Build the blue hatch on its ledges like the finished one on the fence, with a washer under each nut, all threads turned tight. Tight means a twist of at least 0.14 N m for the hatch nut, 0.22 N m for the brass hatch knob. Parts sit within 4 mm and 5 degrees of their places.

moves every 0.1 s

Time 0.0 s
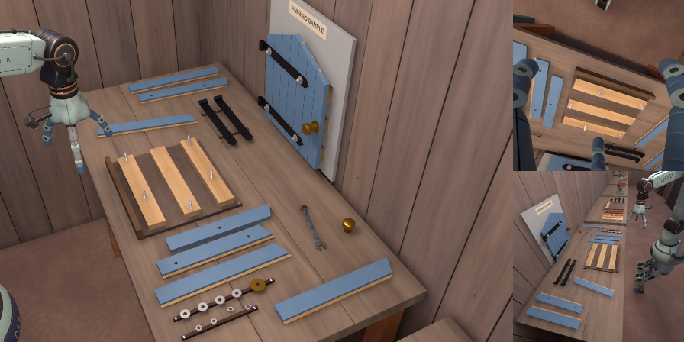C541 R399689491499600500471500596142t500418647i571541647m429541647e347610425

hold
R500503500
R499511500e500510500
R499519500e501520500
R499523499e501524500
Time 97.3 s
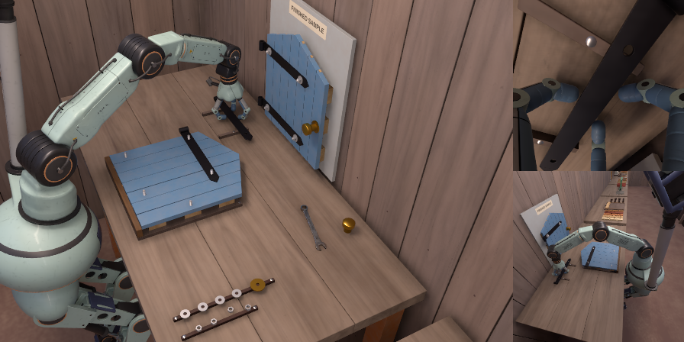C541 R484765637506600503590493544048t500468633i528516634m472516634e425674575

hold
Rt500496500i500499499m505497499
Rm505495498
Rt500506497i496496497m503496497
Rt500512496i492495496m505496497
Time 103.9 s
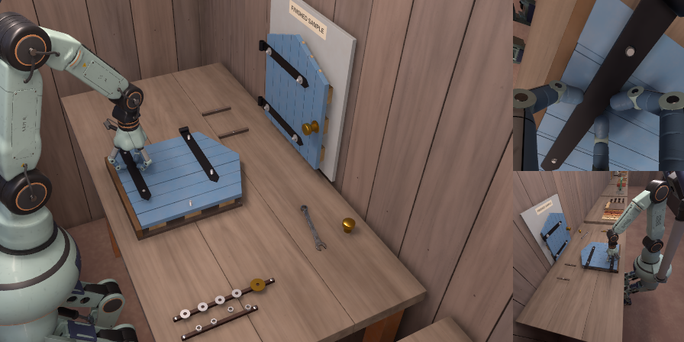C541 R412754550495600498589506544030t500474634i516514632m484514631e377628505

R500506500
R500504499
hold
R500499500
hold
R500500500t500510495i495494496m505494496
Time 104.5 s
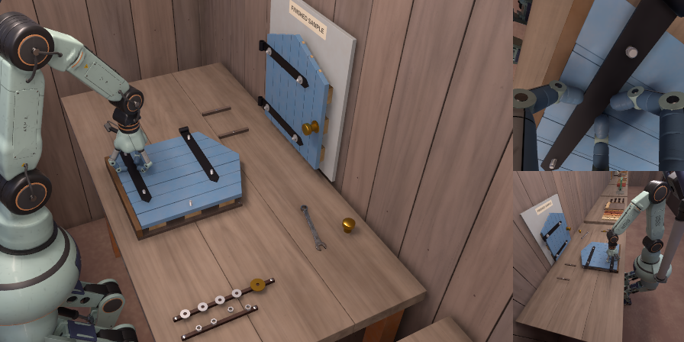C541 R412755550495600498589506544030t500474634i516514632m484514631e378629506

Rt500506496i499496497m501496497
Rt500499498i505500500m494500500
Rt500495499i510503501m490503501
Rt500495499i511503502m489503502
Rt500495500i510502502m490502502
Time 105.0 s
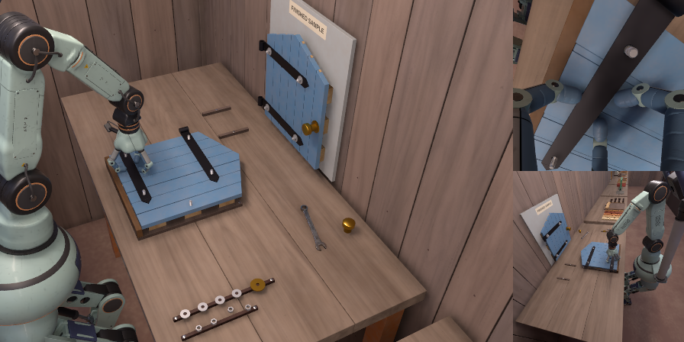C541 R412755550495600498589506544042t500470633i524516632m477516632e378629506

R500499500t500498500i505500501m495500501
R500494500m496500501
R500487499m499500500
R502477493500501500500
R506470485500502500500t500505500i496498500m505498500
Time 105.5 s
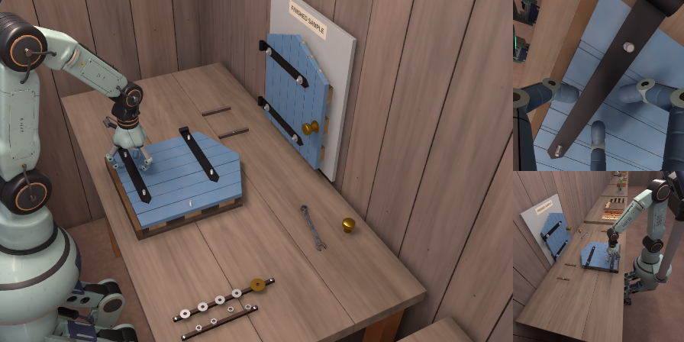C541 R412749549495600498590505544049t500468633i528516633m471516633e374627502

R512478471500503500500
R518491457500505500500
R520499451499506500500t500502500i496498500m504498500
R521502449499507499500t500504499i497498499m502498499
R521503450499507499500t500507498i494497497m506496497
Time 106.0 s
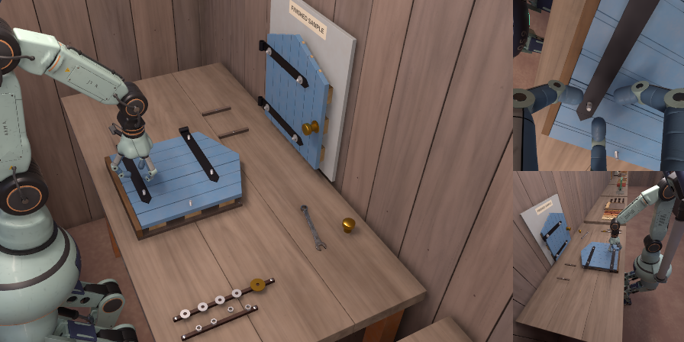C541 R421744527495600500594505535037t500473633i523513633m477513633e366626496

R520503449499506499500t500502500i498499499m502499499
R520503449498506499500t500502499i495497498m505497498
R521503449498506499500t500497501i502501501m498501501
R521503449499506499500
R521503449499506499500m497502502
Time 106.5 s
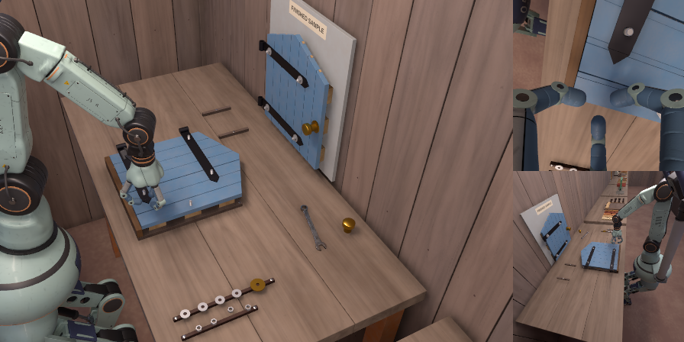C541 R433745500496600501597504524032t500475632i521512632m479512631e369626499

R521503449499506499500
R520504449499507499500
R520504450498507499500
R521505450498506499500
R521506449499506499500
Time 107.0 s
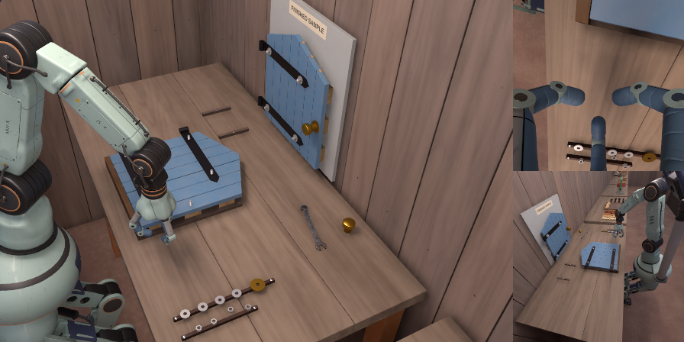C541 R444746473497600501599502512035t500475632i522513632m478513633e383629496

R520507450499506499500
R520508450499506499500
R521508450499506499500
R521509450499506499500
R520509451499506499500
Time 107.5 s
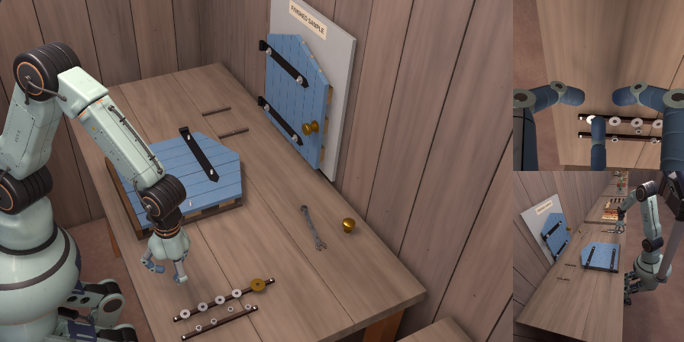C541 R456750446499600501600501500035t500475632i522513632m478513633e399635483

R518510455499506500500
R516511461499505500500
R510512476499503499500
R504512491
R501508498
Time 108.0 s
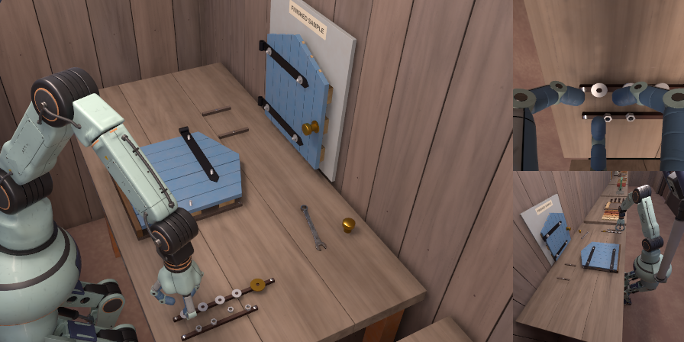C541 R463756430499600501600501493035t500475632i522513632m478513633e408643473

hold
hold
hold
R500505501
R500511501
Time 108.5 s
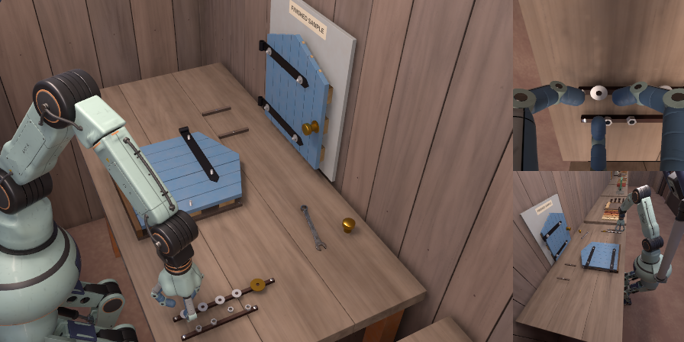C541 R463757430500600501600500493035t500475632i522513632m478513633e408643473

R500515500
R500516500
R500514501
R500510501
R500506500
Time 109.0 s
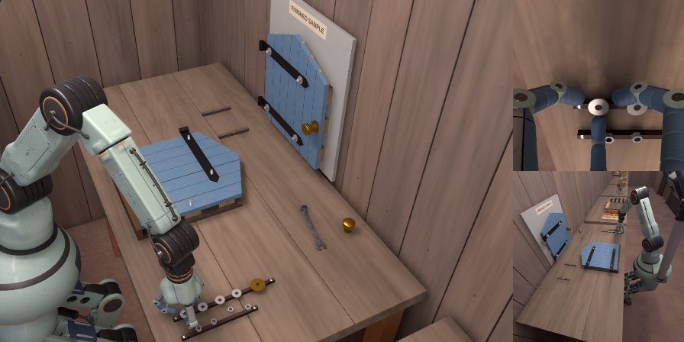C541 R463765430499600501600501493035t500475632i522513632m478513633e412646471

hold
hold
Rt500507500i495497501m505497500
Rt500504500i497498500m503498499
Rt500504499i497498499m504498498
Rt500503500i496498500m504498500
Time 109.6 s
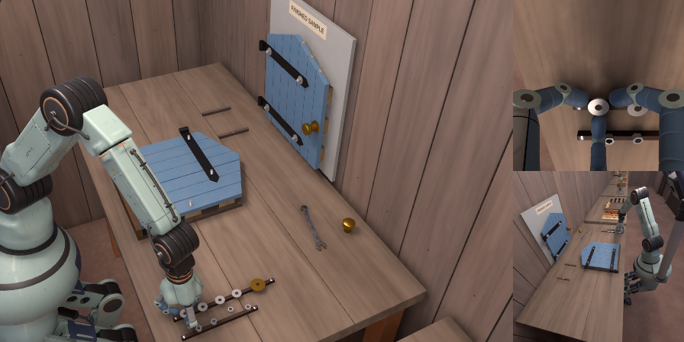C541 R463765430500600500600500493027t500479632i519511633m481511632e412646471

Ri496498500
Rt500503501m503498501
Rt500503500i496498500m504497500
Rt500504500i496498500
Rt500500499i498499499m502499499
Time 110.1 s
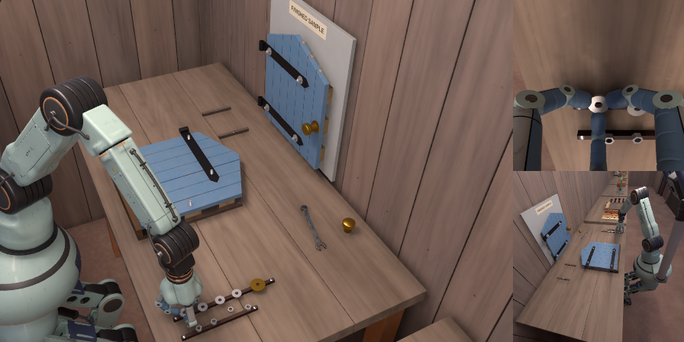C541 R463765430500600500600500493018t500483633i515509633m485508633e412646471

Rt500501498i497498497m503498497
R500500500
R500497500m503499498
R500492500i499499500m501500500
R500484500i500499500
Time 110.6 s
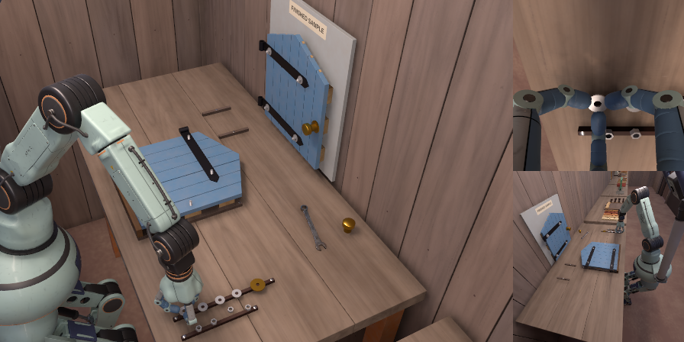C541 R463762430500600500600500493017t500482632i514508632m486508632e411645471

R499478502t500501500
R494475514
R488474527
R483480538
R480488546
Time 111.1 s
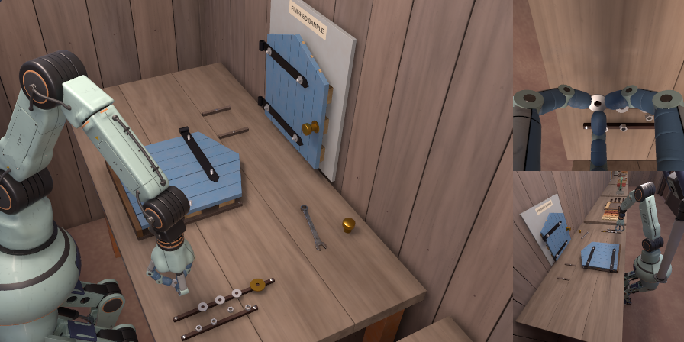C541 R457750443500600500600500493017t500482632i514508632m486508632e401637481

R480493548
R480493549
R480493548
R479493549t500501499i499498499m500499499
R479494549m501498499
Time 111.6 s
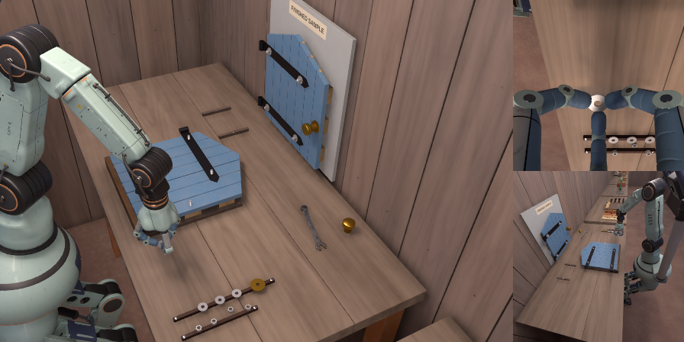C541 R445747470500600499600500493017t500482632i514508632m486508632e385629494

R479495549
R479496550
R479496550
R480496549
R479497550
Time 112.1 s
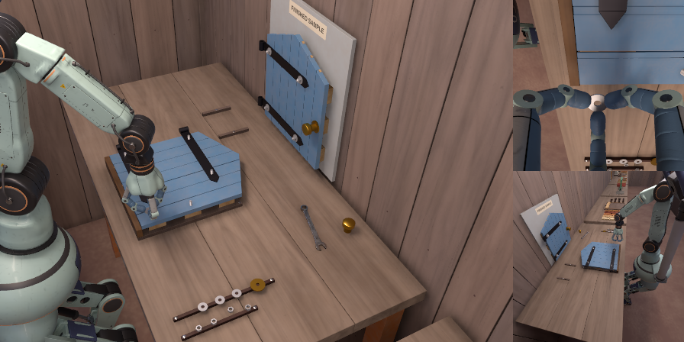C541 R433744497500600499600500493017t500482632i514508632m486507631e368626499

R479497550
R480497550
R480497551
R479497551
R479497550
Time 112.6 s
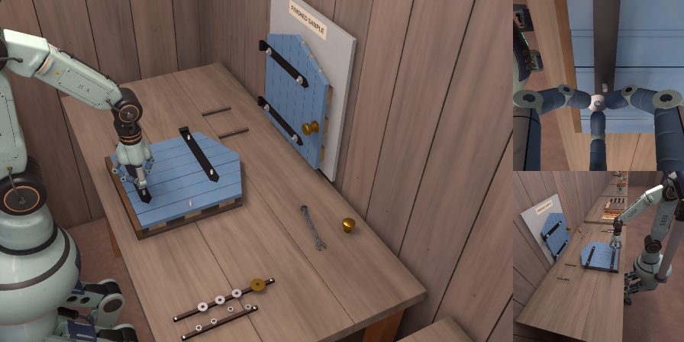C541 R421743524500600499600500493017t500482632i514508632m486507632e361625494

R479496550i498498498m501500500
R479497551
R479497552
R479497552
R479498550
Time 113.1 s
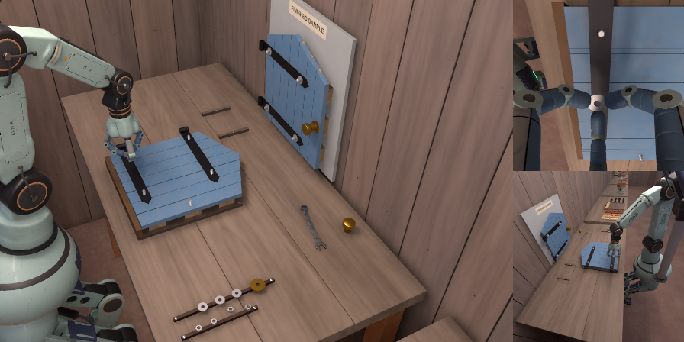C541 R409741551500600499600500493017t500482632i514508632m486508632e368626495

R481501546
R484505538
R490510524
R496512510
R500508502i499498499m499500500
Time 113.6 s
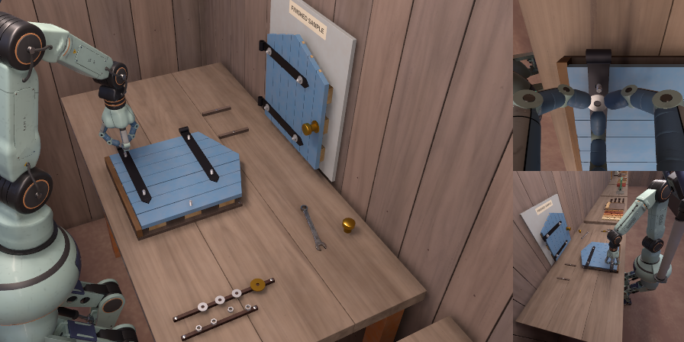C541 R403745564500600499600500493017t500482632i514508632m486508632e374628504

Ri500499499
hold
Ri499499499m501500499
hold
hold
R500506500500501500500
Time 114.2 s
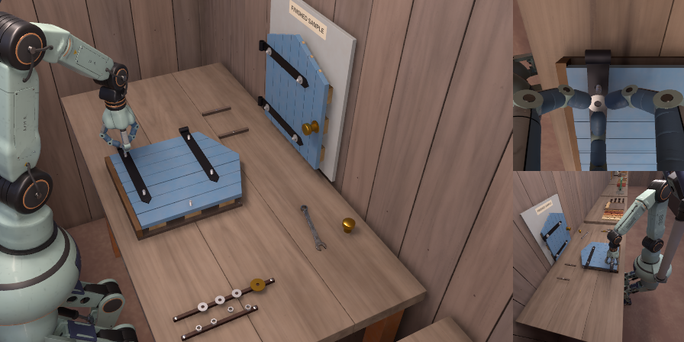C541 R403745564499600499600500493017t500482632i515508631m486508631e374628504

R501511500
R501513499
R501514499
R500511500
R500508500
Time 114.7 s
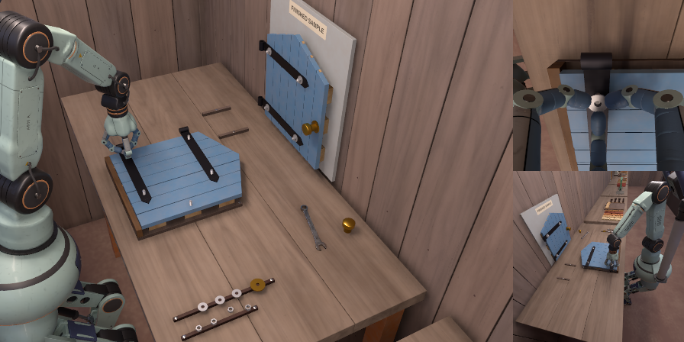C541 R404752564499600499600501492017t500482632i515508631m486508631e377629508

R500508500
R500508500
hold
R500501500
hold
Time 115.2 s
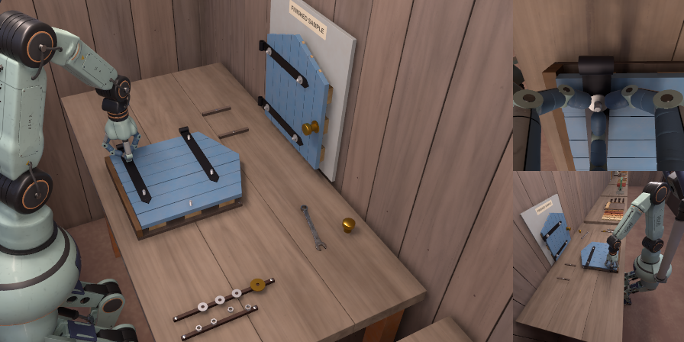C541 R404754564500600499600500492017t500482632i515508631m486508631e378629510

hold
Rt500501500i500499500
Rt500501500i499500500
Rt500498500i502501500m498501500
Rt500495500i504502500m496502500
Rt500496500
